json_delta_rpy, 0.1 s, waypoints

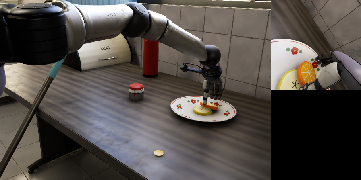R 471 -627 793, -4 4 -100, 79 -61 -5, 72, tips 12 -3 104, 18 82 105, 3 82 106, -10 82 102. Camera -427 -320 1156, 94 -4 -34, -4 -100 1

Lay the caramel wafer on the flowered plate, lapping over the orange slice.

{"arm": {"position": {"x": -18.4, "y": 13.7, "z": 23.4}, "rotation": {"roll": -2.3, "pitch": -1.9, "yaw": 0.0}, "thumb": {"thumb_x": 0.0, "thumb_y": -0.7, "thumb_z": 0.0}, "index": {"index_x": -0.1, "index_y": 0.1, "index_z": 0.0}, "middle": {"middle_x": 0.1, "middle_y": 0.2, "middle_z": 0.0}, "ring": {"ring_x": 0.0, "ring_y": 0.2, "ring_z": 0.0}}}
